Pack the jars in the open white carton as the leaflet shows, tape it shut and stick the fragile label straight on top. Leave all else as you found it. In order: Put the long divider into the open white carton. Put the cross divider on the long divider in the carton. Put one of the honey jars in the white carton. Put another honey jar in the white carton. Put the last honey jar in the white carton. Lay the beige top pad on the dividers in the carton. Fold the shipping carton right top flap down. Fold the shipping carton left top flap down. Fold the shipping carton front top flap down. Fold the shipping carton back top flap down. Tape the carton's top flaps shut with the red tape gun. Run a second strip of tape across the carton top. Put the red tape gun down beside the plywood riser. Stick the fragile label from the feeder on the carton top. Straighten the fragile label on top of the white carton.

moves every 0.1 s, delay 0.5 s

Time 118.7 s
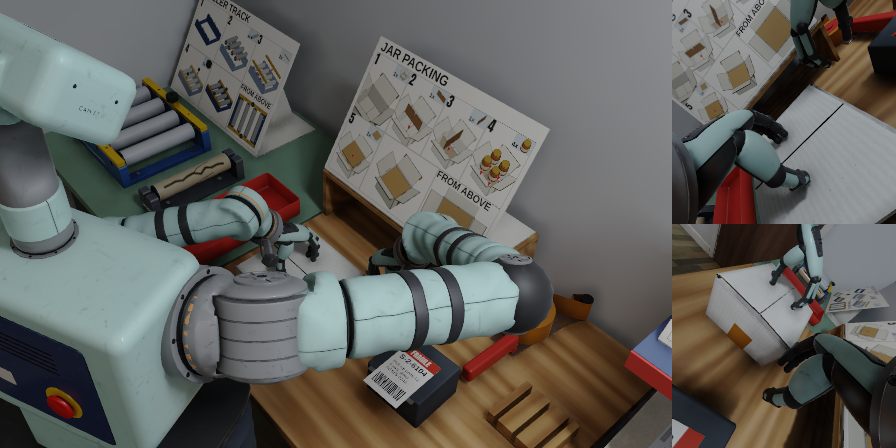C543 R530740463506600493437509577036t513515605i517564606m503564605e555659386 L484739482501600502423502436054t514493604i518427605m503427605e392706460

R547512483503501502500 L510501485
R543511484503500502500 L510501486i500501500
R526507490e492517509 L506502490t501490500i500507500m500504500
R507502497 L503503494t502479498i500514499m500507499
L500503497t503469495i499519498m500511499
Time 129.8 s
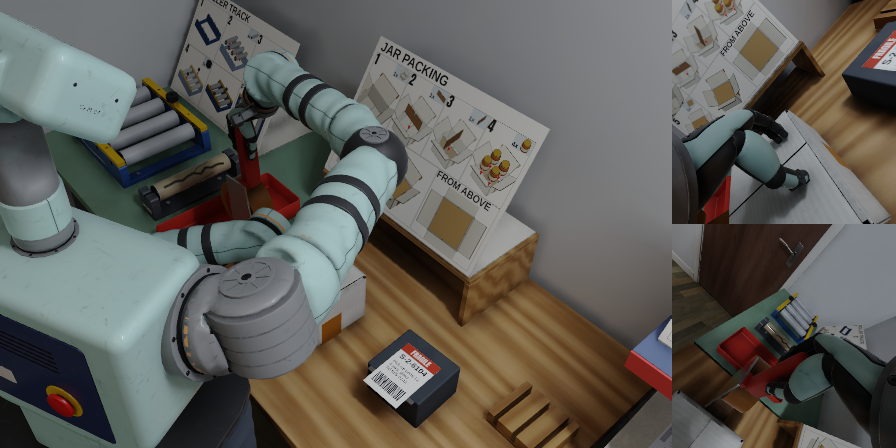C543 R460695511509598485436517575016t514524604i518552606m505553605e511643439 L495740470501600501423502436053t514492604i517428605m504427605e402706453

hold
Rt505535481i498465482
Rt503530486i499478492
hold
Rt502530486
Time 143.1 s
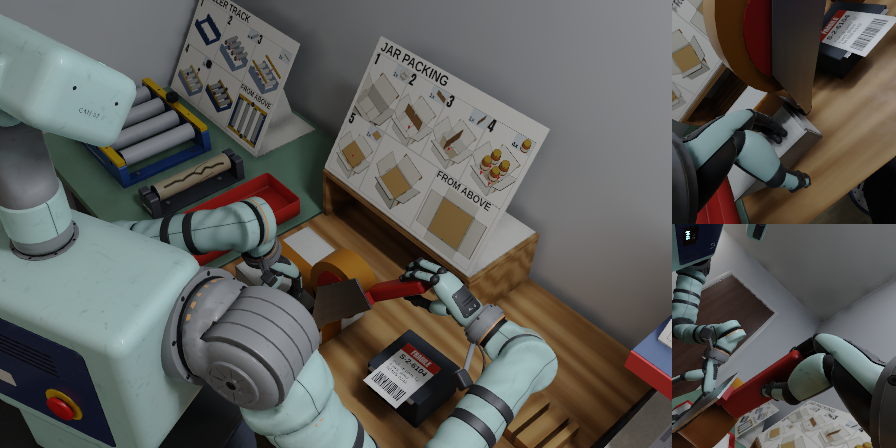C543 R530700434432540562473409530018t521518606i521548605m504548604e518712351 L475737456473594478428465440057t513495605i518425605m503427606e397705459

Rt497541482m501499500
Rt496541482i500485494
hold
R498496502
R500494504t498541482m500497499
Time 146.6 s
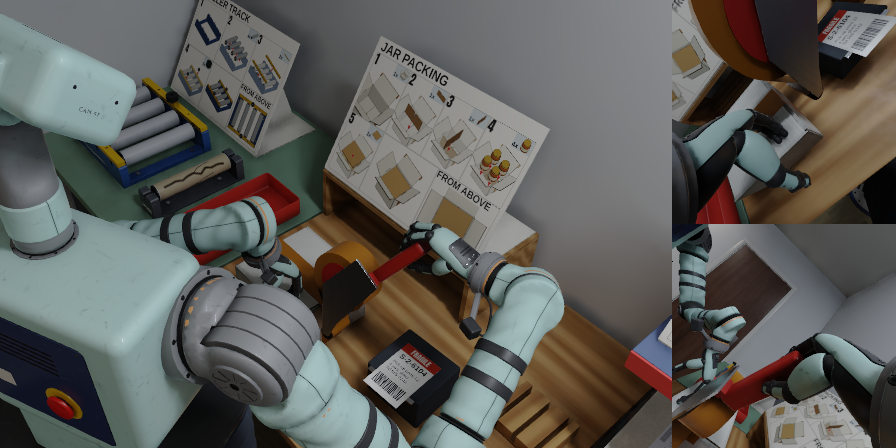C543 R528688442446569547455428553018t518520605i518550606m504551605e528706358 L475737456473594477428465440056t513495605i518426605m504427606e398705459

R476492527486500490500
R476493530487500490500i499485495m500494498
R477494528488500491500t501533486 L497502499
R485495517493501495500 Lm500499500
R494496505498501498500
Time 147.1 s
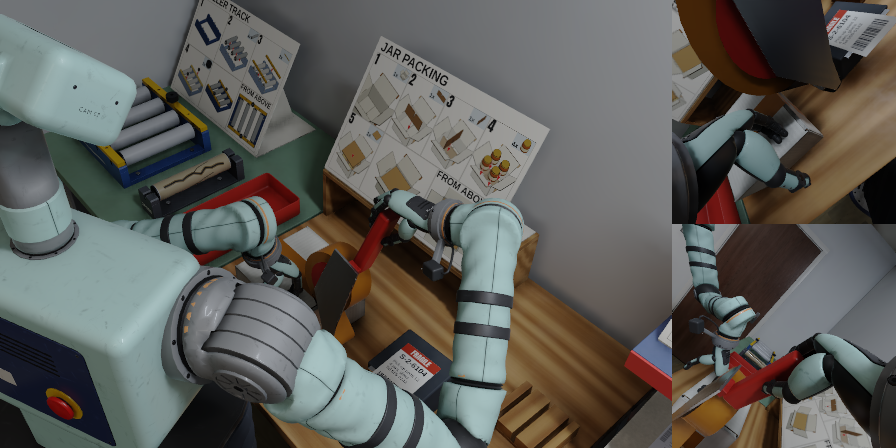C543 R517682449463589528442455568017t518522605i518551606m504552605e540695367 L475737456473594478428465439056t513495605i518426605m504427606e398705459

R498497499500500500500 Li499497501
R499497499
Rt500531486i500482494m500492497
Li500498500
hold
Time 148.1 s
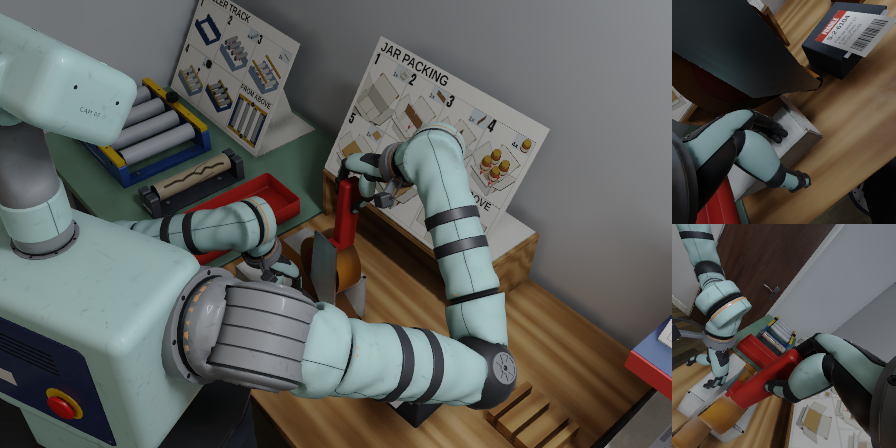C543 R507681461477597509437479575016t516524605i517553607m503553606e546684383 L475737456473594478428465440057t513495605i518426605m504426605e397705458

R498498499
hold
hold
hold
R503498511497500503500
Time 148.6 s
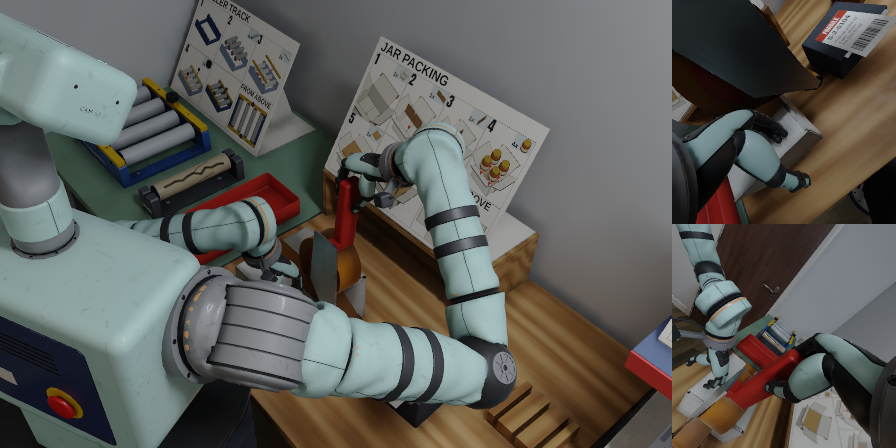C543 R507681461477597509438479575017t514524605i517553607m504554606e546684382 L475737456473594478428465440057t513495605i518426605m504426605e397705458

R507499523494501505500e496496522
R508500527494501506500 Li500499500
R507500525494501506500
R504499515
hold
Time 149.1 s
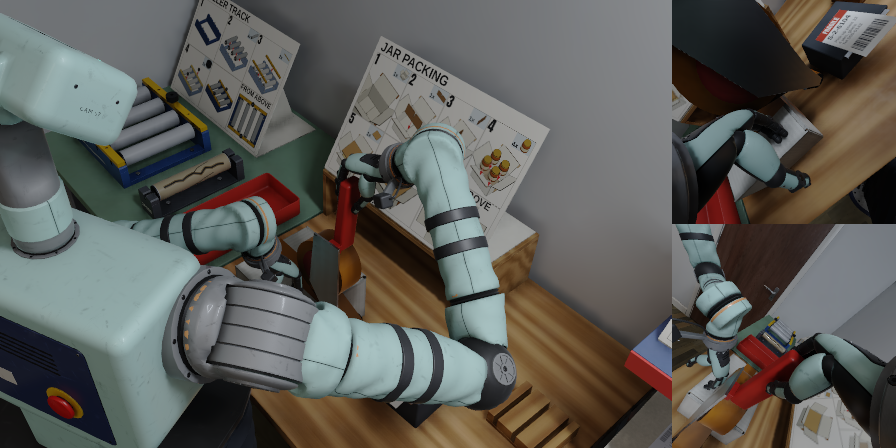C543 R507681461476597508438478575017t513524605i517553607m504554606e546683384 L475737456473594478428465440057t513495605i518426605m504426605e397705458

Li499498501
hold
R499497500t504531487i499483494
R498497502 L496503501 B499499500
R496497504 L494503503 B499497500
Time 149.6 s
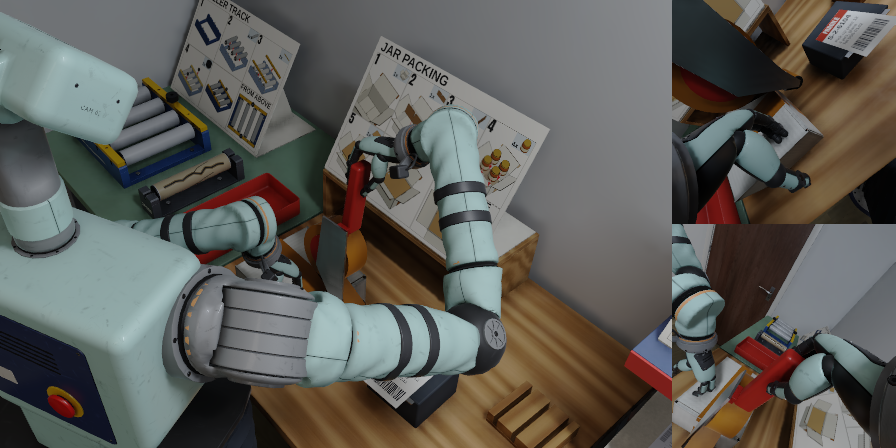C543 R511682473468595499440481578017t512524605i517553607m504554606e544681393 L475737456473594477428465440056t513495605i518427605m504427605e398705458

R494497504500500501500 L492503504i499499499 B498494499
R493498506 L491503506 B496492499
R492497507 L490503507 B495491499
R490497509t505531486 L489502509 B495489499
R488497511 L487502511499499501500 B495488498
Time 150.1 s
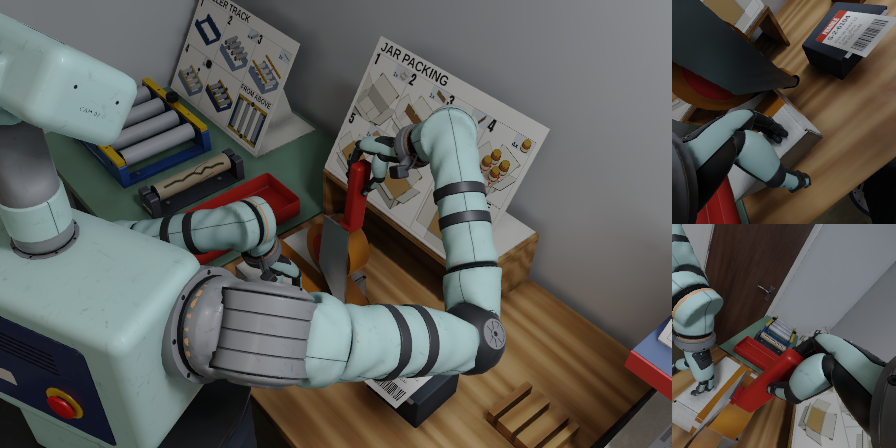C543 R511682473468595499440481578017t512524605i517553607m504554606e544681393 L475737456474594477428465440056t513495605i518426606m504426605e397705458

R488497512 L486502512 B494487498
R488497512500499500500 L486502512 B494487498
R487497511 L486502512 B494486498
R488497512 L486502512 B494486498
R489498511 L488502510500499502500 B494488499
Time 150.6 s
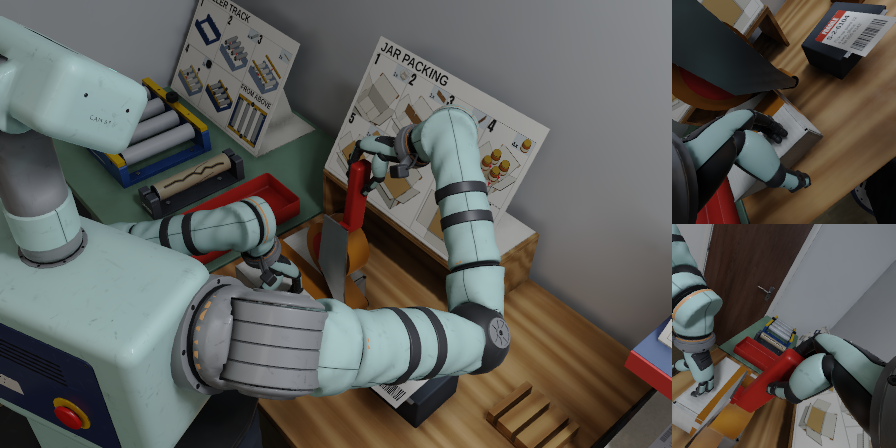C543 R511682473468595499441480578017t513524605i516553607m504554606e546681393 L475737456473594477428465440057t513495605i518426605m504426605e397705456

R489497510 L489502510i499500501 B495489499
R489497509e492502510 L488502509 B496490499
R491497507 L490502507 B496492499
R494497505 L492503506 B497494499
R495497503 L493503503 B498496499
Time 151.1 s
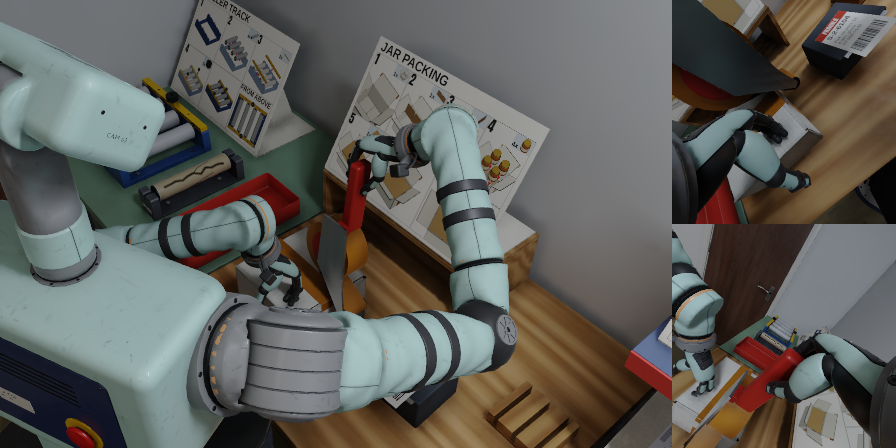C543 R511682473468595499440481578017t513524605i516553607m504554606e548680393 L475737456473594477428465440056t513495605i518426605m503427605e397704452

Li499499500
L496503500
Li499499500
hold
hold
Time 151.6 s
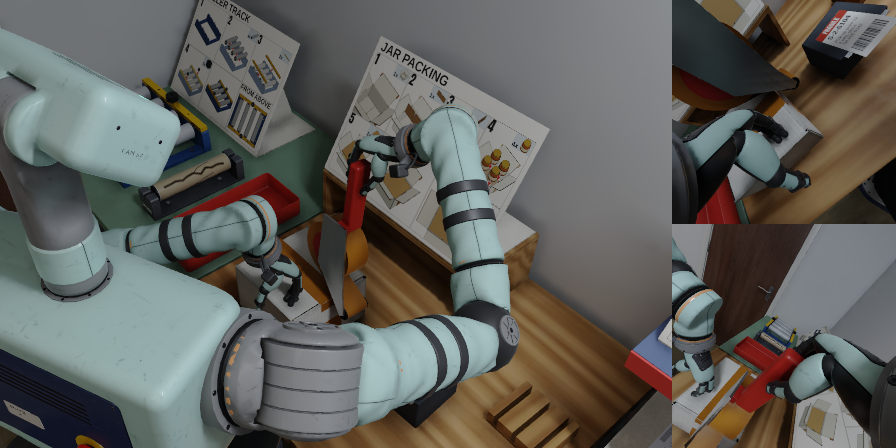C543 R511682473468595499441481578017t513524605i516553607m504554606e548680393 L475737456473594477428465440056t513495605i518427606m504426605e397704451

R498496481508500502500 L499499499500500500500
R496495463516500503500 Li499498499
R496495455518500503500
R498496456518500503500e494535454
R504500462517500506500
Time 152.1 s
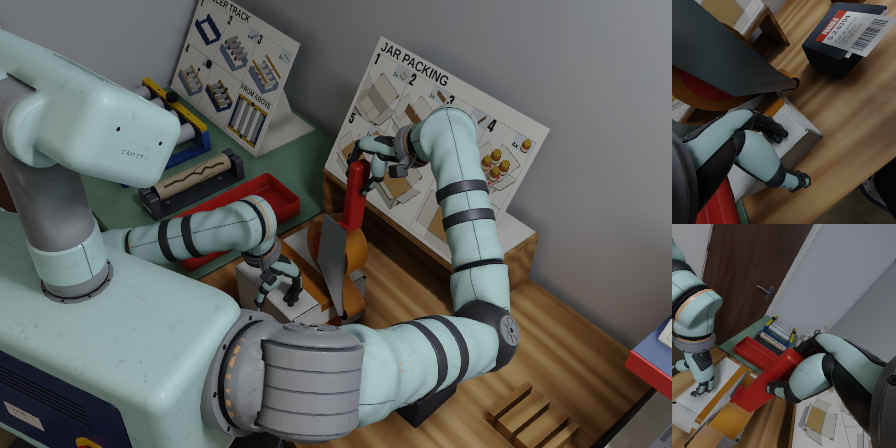C543 R511682473468595499441481578017t513524605i516553607m504554606e548680393 L475737456473594477428465440056t513495605i518427606m504426605e397704450

R510504469515500509500
R515507474514500511500 Li501500500
R517509478514500512500
R515511480514500513500e468526474 Li501500501
R513512482515499513500 Li501500501
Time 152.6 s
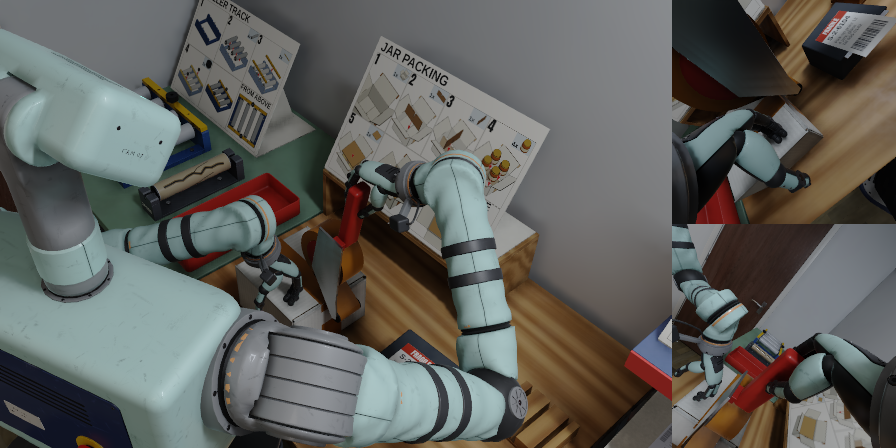C543 R510681454464589527443456569017t514524605i516553607m504554606e547698368 L475737456474594477428465440057t513495605i517425605m504426605e397704450

R512512483515499512500
R512513484514500512500t503532486i500485495m500494498 Li501500500
R513515482514500512500 L498499500
R515518480515500512500
R515520480515500513500
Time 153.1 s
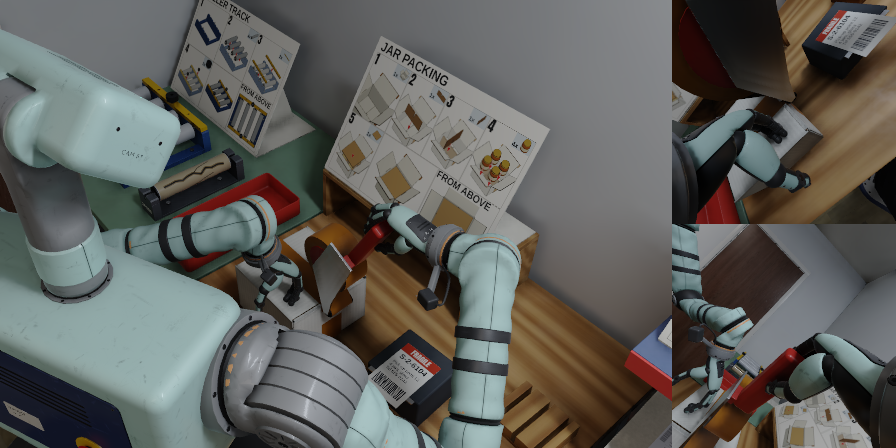C543 R518686442447570548456429554017t514523605i516552606m504553606e533712351 L475737456473594477428465440057t513495605i517426605m504426605e397704451

R514521481514500512500 Li500501500
R513522481514500512500
R511521483514499511500 Li499501500
R506512490510500508500 Li499500500
hold
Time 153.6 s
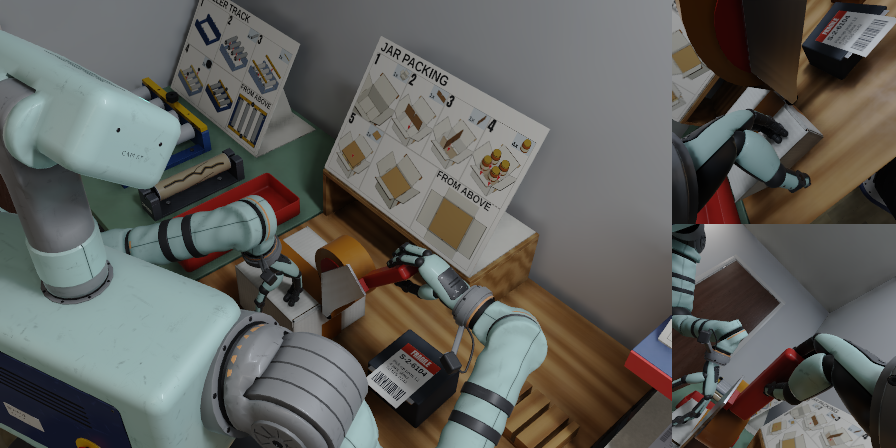C543 R527695432436545562471411535018t515521605i516551606m504551606e521717343 L475737456473594477428465440057t513495605i518426605m504426605e397704451

hold
hold
R497501501
R497505501t502534486i501487496m499496498
R497507501
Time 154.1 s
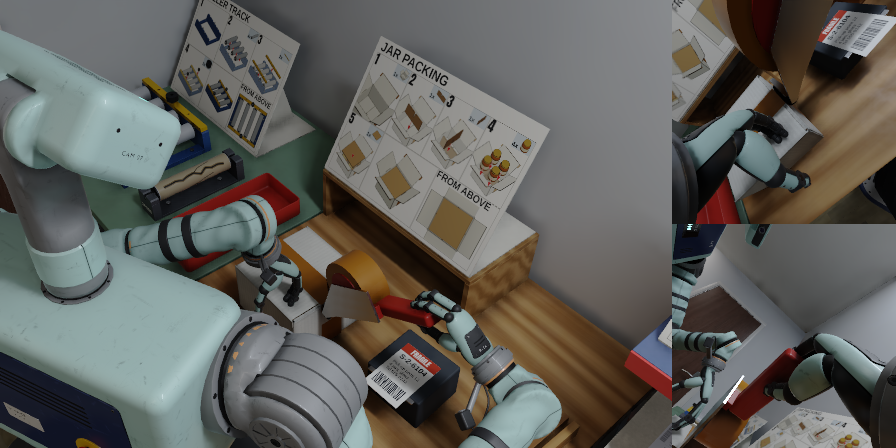C543 R534704424431524569485403519018t515521605i516551606m504551606e518718341 L475737456473594477428465440056t513495605i518427605m504426605e397704451

R497506501e495502508
R497506501e494503509
R496506502e495502509
R496506501e495502509
R497506501e495502509
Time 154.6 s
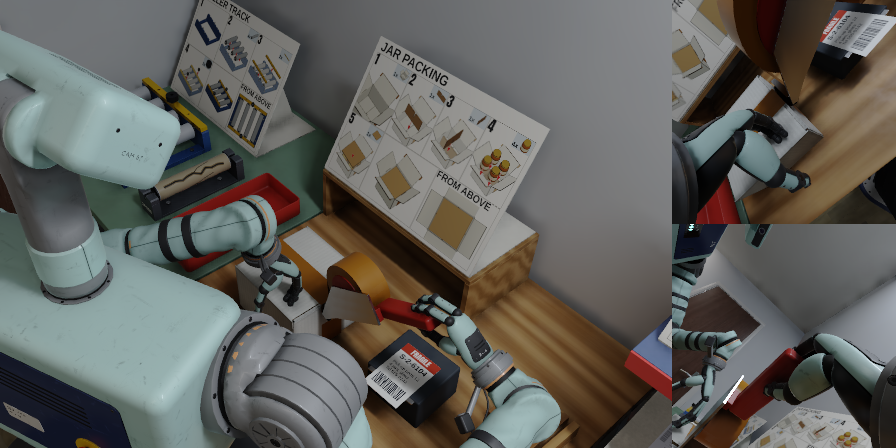C543 R533707424431524568485403519018t515521605i518551606m504551606e518718341 L475737456473594477428465440056t513495605i517427605m504426605e397704451

R497507501e496502509
R497506501e496502508
Re497502507
hold
R496498501503499502500
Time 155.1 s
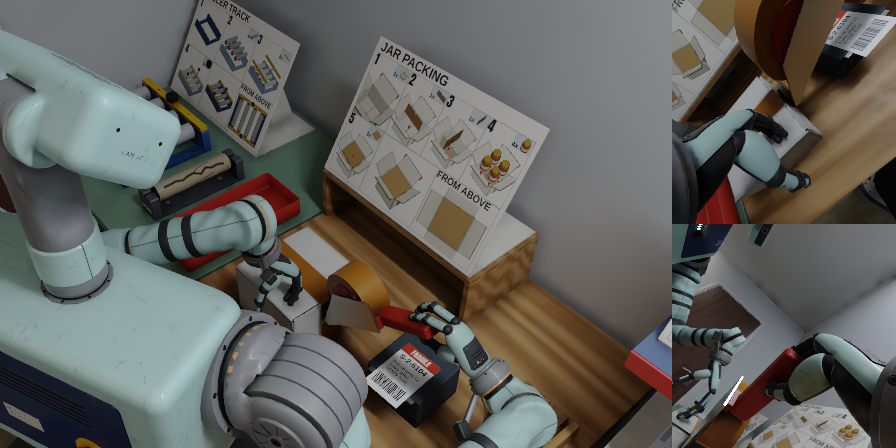C543 R533711424431524569485403519018t514521605i519551606m503552606e515719344 L475737456473594477428465440056t513495605i517427605m504426605e397704451

Li501499500
R496495502502500502500
R490485510497500498500
R483475518493500494500
R479471521491500492500
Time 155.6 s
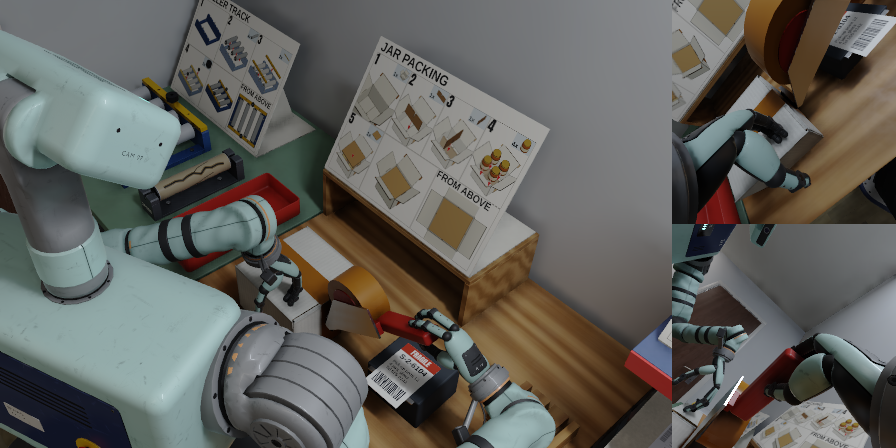C543 R533714424431524568485403519018t514521605i519551606m503552606e514720345 L475737456473594477428465440056t513495605i517427605m504426605e397704451

R478471522491499492500
R478473523491499492500 Li499500500
R480476522492500493500e505498516
R487485513496501497500i498486495m501496498
R494493504501500501500
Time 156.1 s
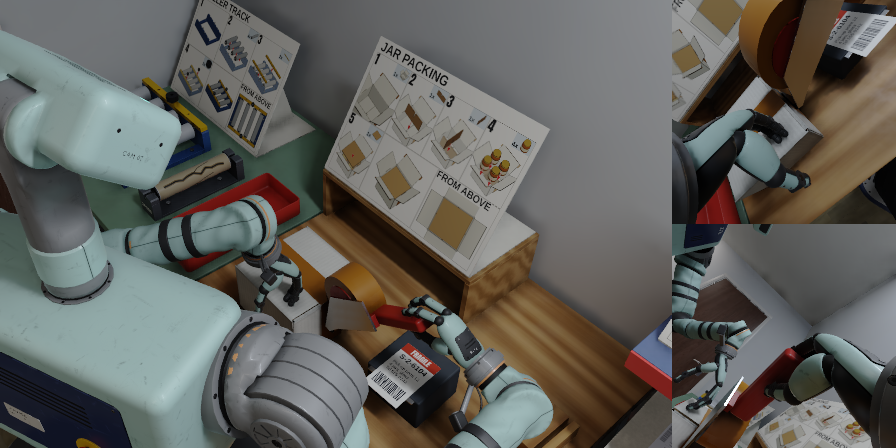C543 R529708429434538565476408530018t514520605i519551606m503551606e514720346 L475737456473594477428465440056t513495605i518426605m504426605e397704451

R497497500
hold
R498497500502500502500
R497492501497499498500
R496487502491498494500
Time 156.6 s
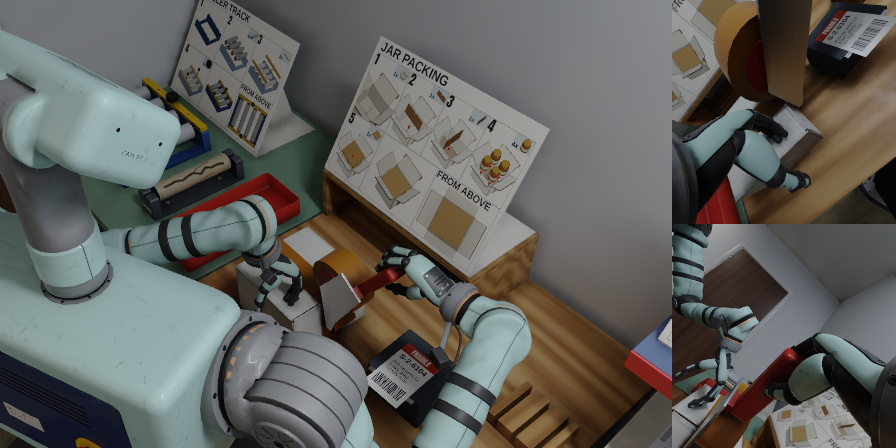C543 R521699439442559555463420546018t514520605i518551606m504551606e518718351 L475737456473594477428465440056t513495605i517427605m504426605e397704451

R497484503488498492500
R500482505487498491500
R504478513488499490500e536477521 Li501500500
R508474521488500489500e537471530
R509472525488500488500
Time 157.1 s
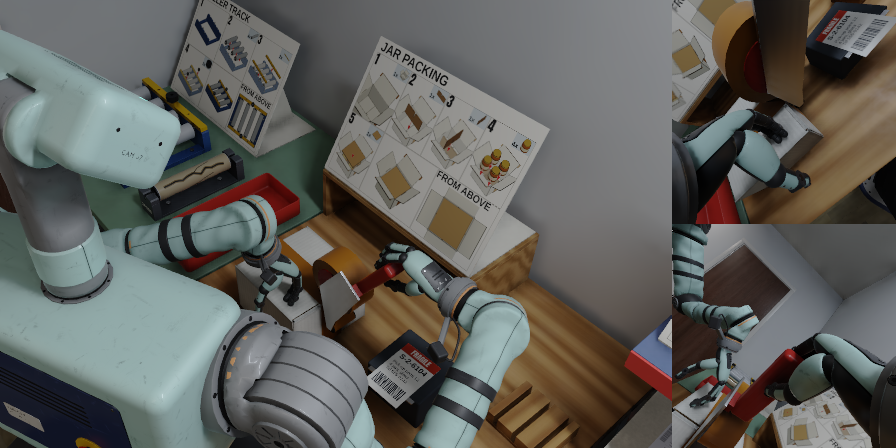C543 R520697439443565551459424550017t513522605i517551606m504552606e524716352 L475737456473594477428465440056t513495605i517426605m504426605e397704451

R511473524489501488500 L499496500
R518477517491501489500 L499484500500501499500
R525482509492501490500 L498473501500502499500
R533488499493501492500 L498477508501506497500i499500500
R539494491494500493500e514479498 L499487515501511495500
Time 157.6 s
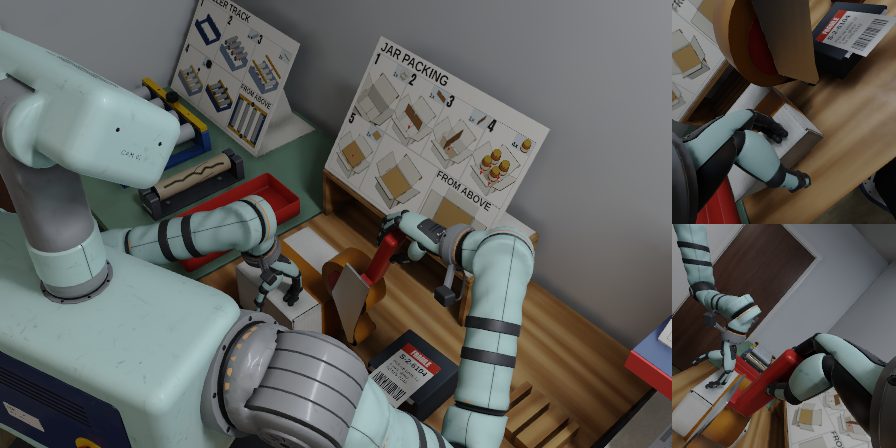C543 R523687446458586530444450566017t513522605i517552606m504553606e545701364 L475737456473594477428465440056t513495605i518427605m504426605e397704451

R542497487495500494500t505532486m500493498 L500493518500514494500
R543499488496500494500 L499497520500515493500
R542505493498499494500 L499498521501515492500
R541512499500498494500 L498498522501515492500
R539519506502496494500 L498497521501516492500
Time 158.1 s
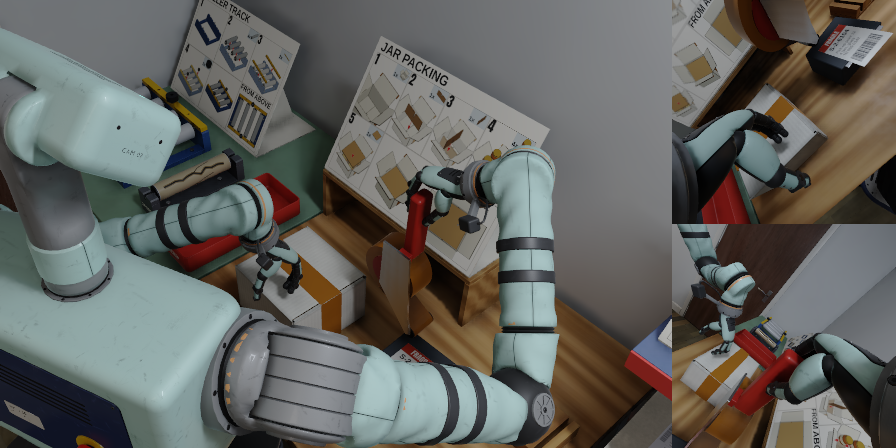C543 R538679451476596513438474574017t513523605i517552606m504554606e558683370 L475728459475595480423468445056t513495605i518427605m504426605e396701454

R538525511504495494500 L498497521501516492500
R537528514505495493500 L499497522501515492500
R534528513506495493500 L499497522501515493500
R523525505507495491500 L498498521501515493500
R509523496509497489500e491520496 L498497521501515492500
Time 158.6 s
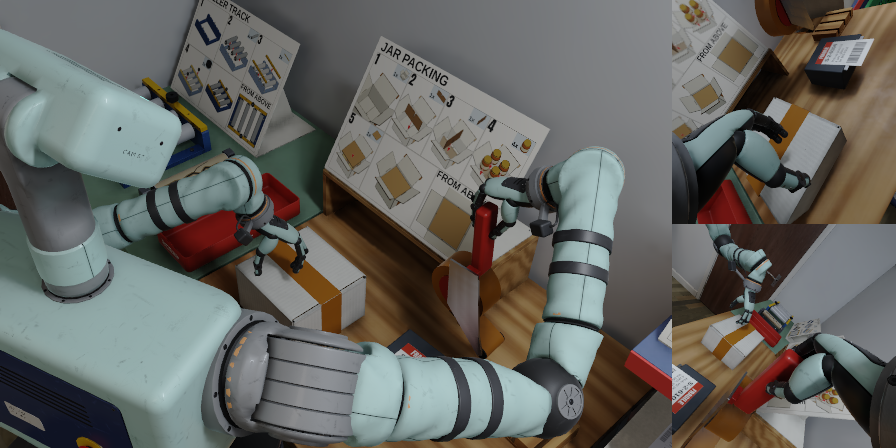C543 R563684448486599508434484573017t513524605i517553607m504554606e561676371 L476727471483598487407480470056t513495605i517427605m504426605e391699457

R493519485512499488500e489537475 L498496521501515492500
R480516477513500488500 L498497520501515492500
R475517472513500489500 L498497520501515492500
R474520472510499491500i500483494m500491496 L499497521502515493500
R477527477503500497500 L499498522502515493500
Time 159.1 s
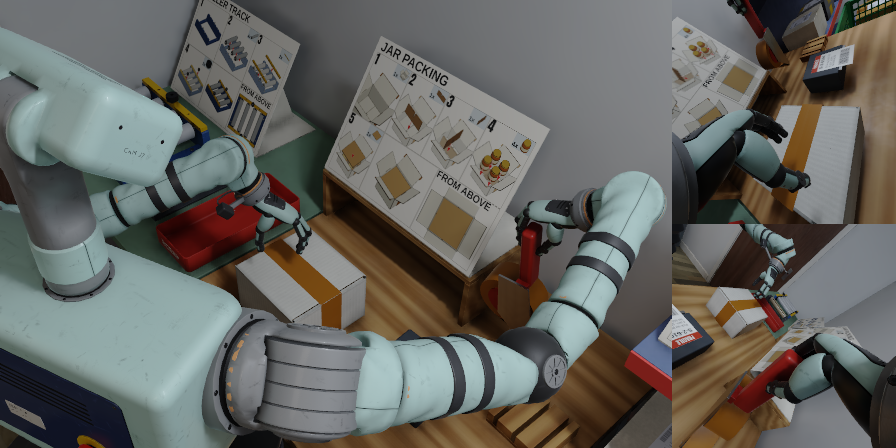C543 R581700454497598518425486564017t514524605i517553607m504554607e557680377 L476727484494599491400494499056t513495605i517427605m504426605e391696460

R482534483496500503500 L499499523501516493500
R486540489491500506500e487513495 L500499524501516493500
R490545494489501508500t514530487m500488495 L501498521501514493500
R494548499489500509500 L502499512501508496500
R497546502490500510500t522531488i497485495m500491496
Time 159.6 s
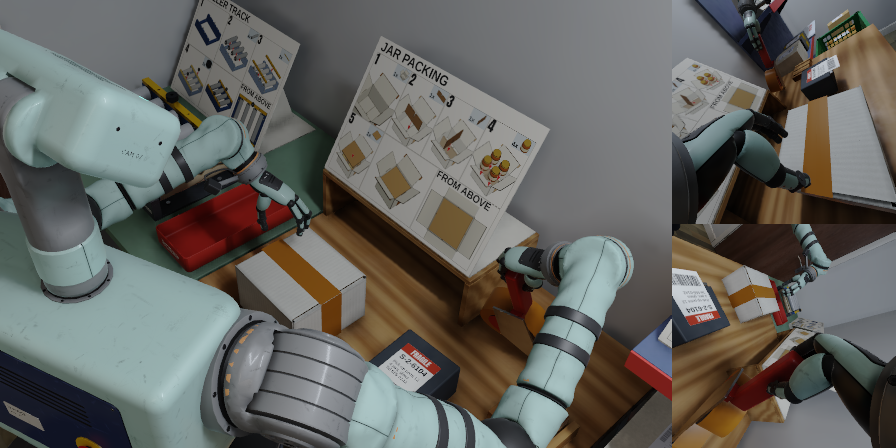C543 R572711441516591537422488562017t511525605i518553607m504555607e547700355 L477726496506600492404508528056t513495605i517427605m504426605e398691463

R498541505491500509500t519532487i497483493m500493497
R499536507492500507500
R501534508493500505500t513530487i497479492m500491497
R503531509494500504500 L497498499
R503527509495500503500
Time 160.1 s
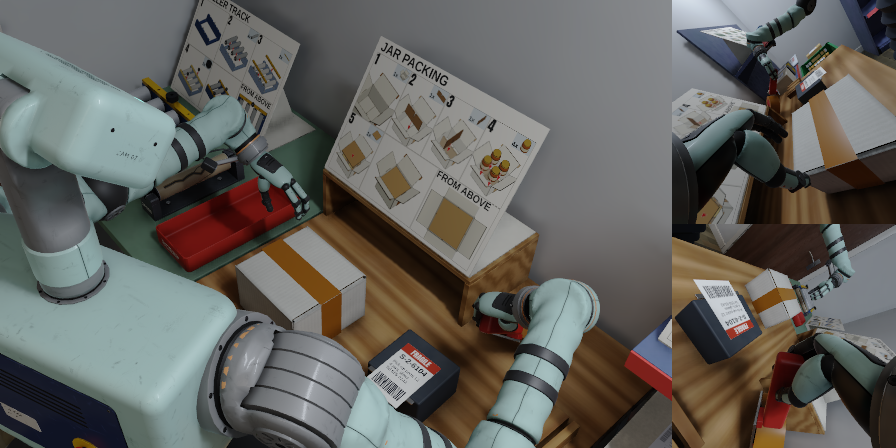C543 R566734437510597522424493564017t505524604i520552606m504553606e542705356 L477726505515598490415518549056t513495605i517427605m504426605e407682467

R502523507496500503500
R500518502497500502500
R499513499497501501500t503527487
R498506498
Rt500527488
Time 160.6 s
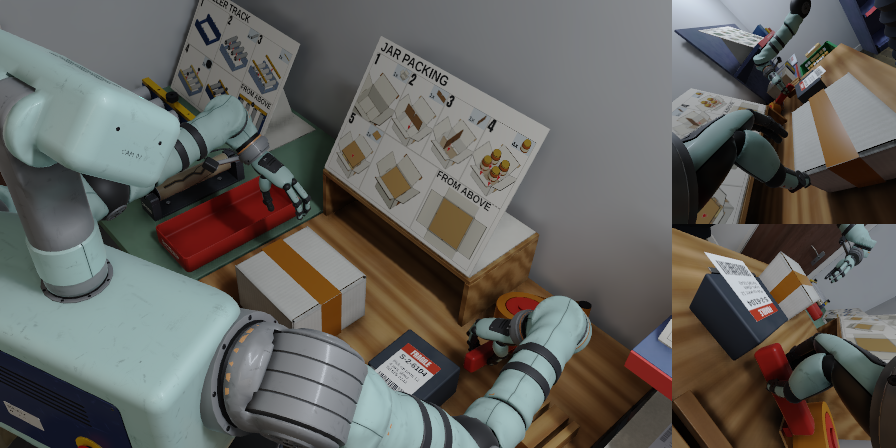C543 R567755441499600508424493565016t516526604i516555607m504554606e542702371 L477725505515598491415517549056t513495605i517427605m504426605e407682467

R499498499
hold
Rt499527487m500493497
hold
R500498499 L499498498
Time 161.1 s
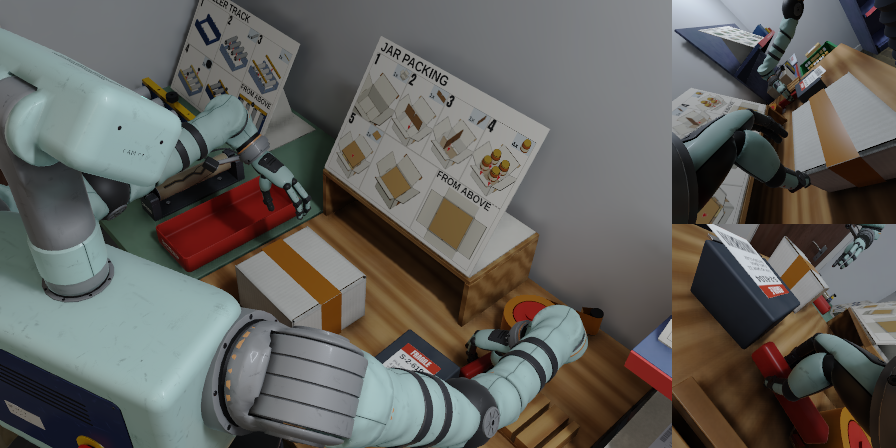C543 R567764442495600504425494566014t520527604i515555607m504553606e542699377 L477726506515598491415517549056t513495605i517427605m504426605e407683467

R501498499t498527487
hold
hold
Rt497527488
hold
L500498498
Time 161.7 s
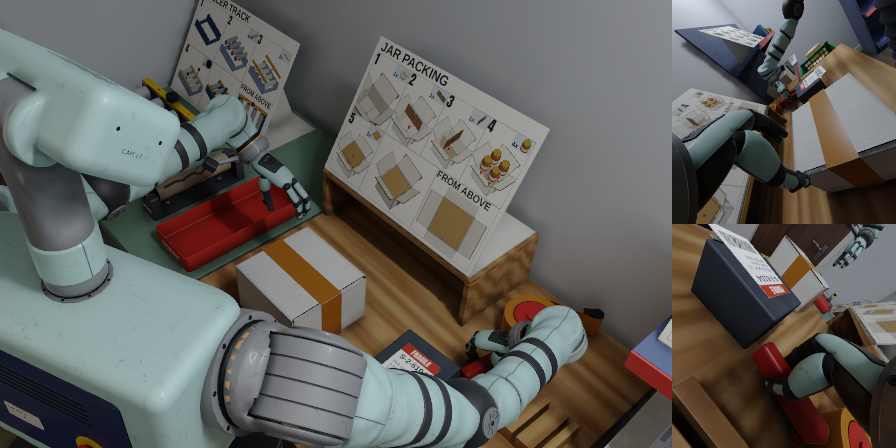C543 R568764442496600504425494566014t519527604i514555607m503553605e542699377 L477725505515598491415517549056t513495605i517427605m504426605e407683467

R501498497 L501498496 B501502500
R503498495t496527487 L502499495 B502504500
R503498494 L503499494 B503507500
R504498493 L504499493 B504509500
R505498492 L505499492 B505510500
R506498491t495527487 L506499490 B505512500
R507498489 L508498488 B505513500
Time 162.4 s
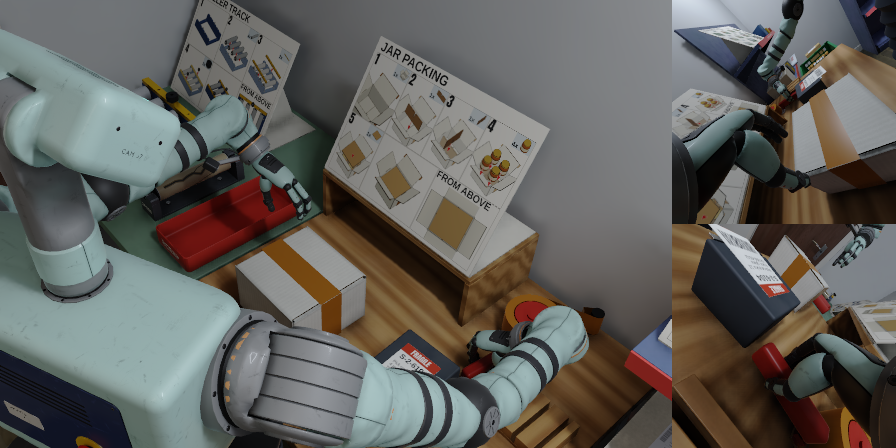C543 R568764442495600504425494566015t517527604i514555607m503553606e542699377 L478725505515599491415517549056t513495605i517427605m504426605e406683467

R508498488 L508498488 B506513500
R508498487 L508498488 B506513500
R507498488 L508499489 B506513500
R507498489t495528487 L507499489 B506513500
R507498490 L507498489 B506512500
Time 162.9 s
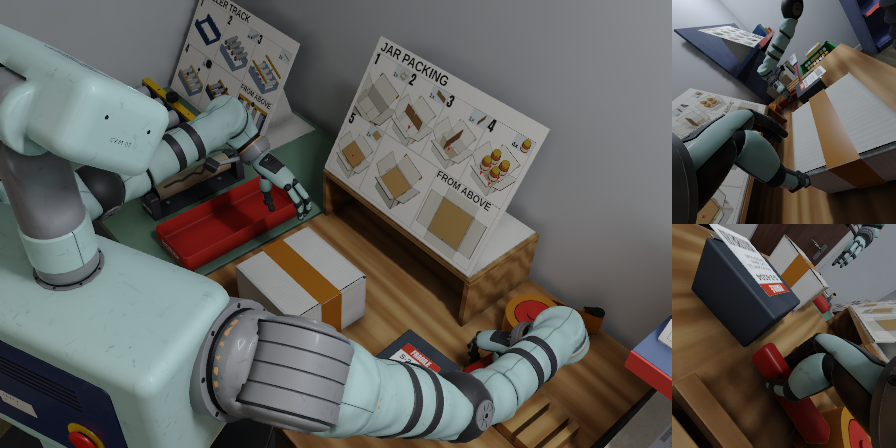C543 R568764442495600504425494566015t516526604i514555607m503553605e539698380 L478726505515599491415517549056t513495605i517427605m504426605e402686471

R505498491 L505498491 B505511500
R504498493 L504498492 B504509500
R503498494 L503498493 B503507499
R502498495 L502499495 B502504499
Rt494527488i503477492 L501498497 B501502500
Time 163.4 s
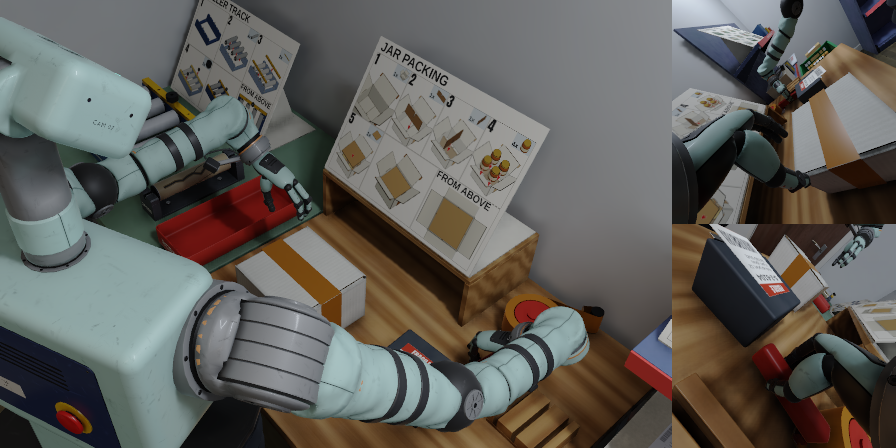C543 R568764442495600504425494566015t515526604i514555607m503553605e537697384 L478726505515599491415517549056t513495605i517427605m504426605e399688475

hold
hold
Rt495528487i497481493m501493498
Ri495484494 L498499499
hold
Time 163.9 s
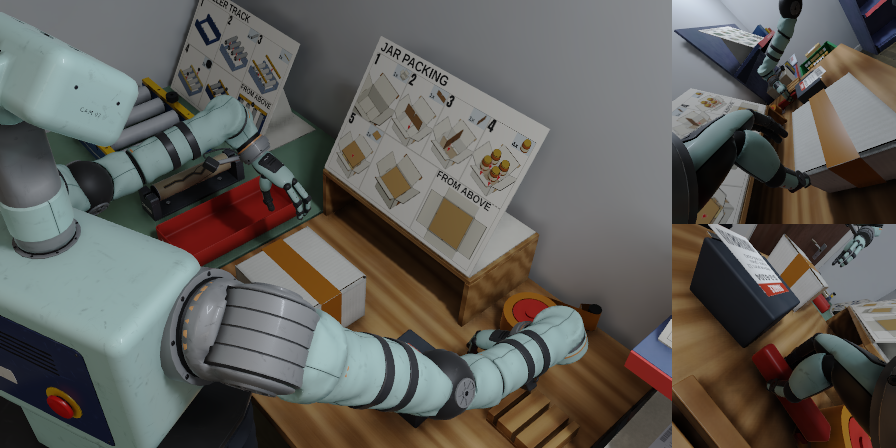C543 R568764442496600504425494566015t515526604i514555607m503553606e535696386 L477726505515598491415517549056t513495605i517427605m504426605e397689477

hold
Rt501529487i498482493
hold
hold
R498498499500500500500t501521493i499487496m500494498 Lt500497500i500503500m500503500
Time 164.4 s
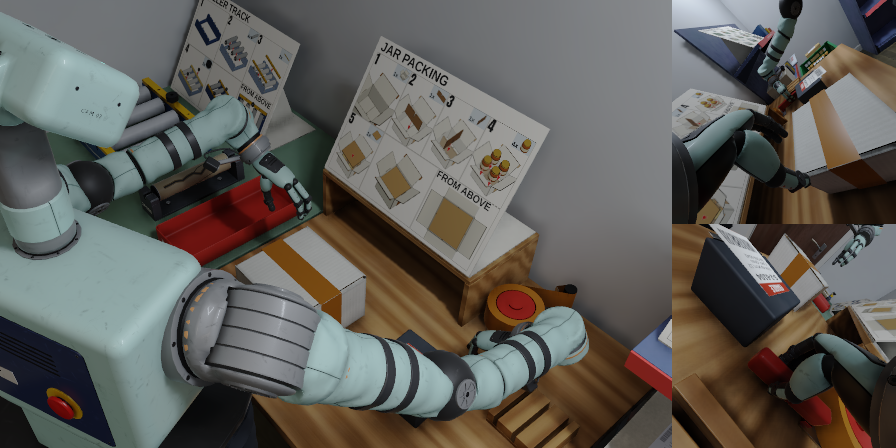C543 R568764442496600504426494566016t510525604i519553607m504554606e535696386 L478725505515598491415517549056t513495605i517427605m504426605e397689477

Rt500506498i500496499m500498499 Lt500496500i500505500m500505500
Rt500499500i500501500m500501500 Lt500496500m500505500
Rt500499500i500501500m500501500 Lt500496500i500505500m500505500
Rt500499500i500502500m500502500 Lt500496500i500505500m500505500
R499497499t500498500i500502500m500503500 Lt500496500i500505500m500505500
Rt501495499i500507499m500506499 Lt500496500i500505500m500505500
Rt502491500i500509499m500509499 Lt500496500i500505500m500505500
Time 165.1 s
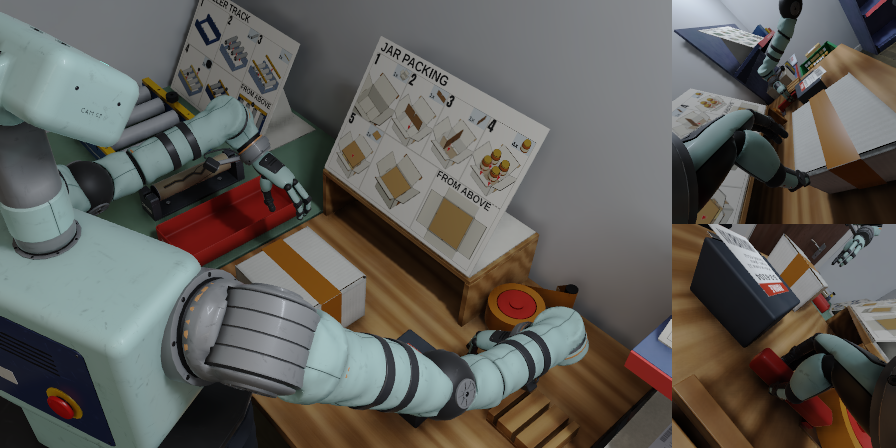C543 R568764442495600504426494567018t510524604i518554607m504555606e535696386 L478725505515598491415517549050t513493605i517430605m504429605e397689477

Rt502493500i500507499m500506499 Lt500496500i500505500m500505500
Rt502496500i500503499 Lt500496500i500505500m500505500
Lt500495500i500505500m500505500
Rt501500500m500499500 Lt500495500i501505500m500505500
Lt499495500i501506500m500505500
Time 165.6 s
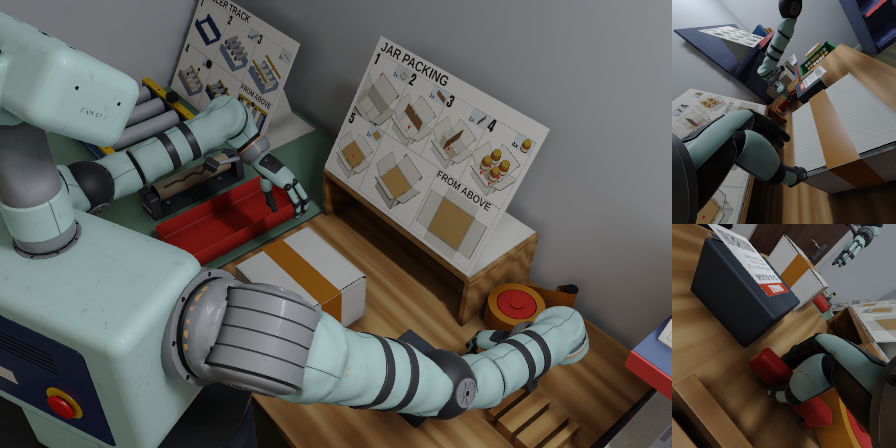C543 R568764442495600504425494566027t510520604i518559606m504560606e536696386 L478725505515598491415517549038t513487605i517437605m504437605e397689477

Lt499495500i500506500m500505500
Lt500495500i500506500m500505500
Lt500495500i500505500m500505500
Lt500495500m500504500
Lt500494500
